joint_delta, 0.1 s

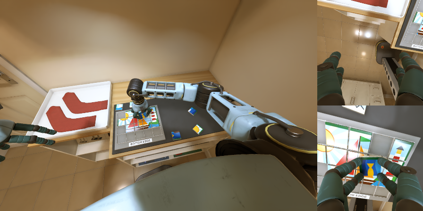R joints 61 22 -78 89 -117 90 -30, 465 -55 73, 0 -1 -100, 6 -100 1, 29, tips 19 -23 130, 19 22 130, -19 23 131, -19 -22 131. L joints 94 85 -79 126 -81 102 -48, 362 331 282, 0 0 -100, 0 -100 0, 112, tips 19 66 131, 19 -66 131, -19 -66 131, -19 66 131. Torso joints 761. Base. Camera 121 -25 631, 54 -21 -82, -37 -93 0

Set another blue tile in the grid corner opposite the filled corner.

R521426450501512491298485t500506498i500490497m500490497r500511497 B500500500
